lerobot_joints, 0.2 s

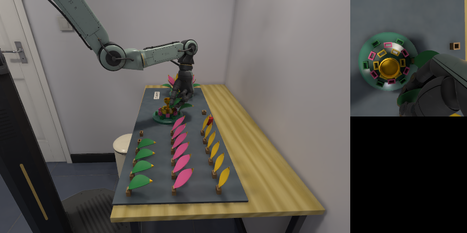R joints 14 22 76 -10 -109 -26, 494 -144 120, -76 -18 -63, 63 5 -78, 0, tips 20 48 148, 31 65 150, 8 63 150, -13 52 67. Torso joints 760. Base. Camera -52 -815 509, 56 68 -47, 77 -64 0
{"j1.pos": 13.9, "j2.pos": 21.9, "j3.pos": 76.0, "j4.pos": -10.2, "j5.pos": -108.8, "j6.pos": -25.9, "grip.pos": 0, "thumb_x.pos": 19.7, "thumb_y.pos": 47.8, "thumb_z.pos": 148.5, "index_x.pos": 30.9, "index_y.pos": 64.9, "index_z.pos": 150.1, "middle_x.pos": 8.1, "middle_y.pos": 63.4, "middle_z.pos": 150.0, "ring_x.pos": -13.3, "ring_y.pos": 52.2, "ring_z.pos": 67.5, "t1.pos": 760.3, "forward.pos": 0.0, "left.pos": 0.0, "turn_left.pos": 0.0}

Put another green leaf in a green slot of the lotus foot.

{"j1.pos": 9.5, "j2.pos": 27.5, "j3.pos": 68.0, "j4.pos": -10.3, "j5.pos": -105.8, "j6.pos": -29.5, "grip.pos": 0, "thumb_x.pos": 19.9, "thumb_y.pos": 54.7, "thumb_z.pos": 146.5, "index_x.pos": 30.2, "index_y.pos": 61.7, "index_z.pos": 149.0, "middle_x.pos": 7.6, "middle_y.pos": 59.5, "middle_z.pos": 148.2, "ring_x.pos": -13.3, "ring_y.pos": 52.3, "ring_z.pos": 67.5, "t1.pos": 760.3, "forward.pos": 0.0, "left.pos": 0.0, "turn_left.pos": 0.0}
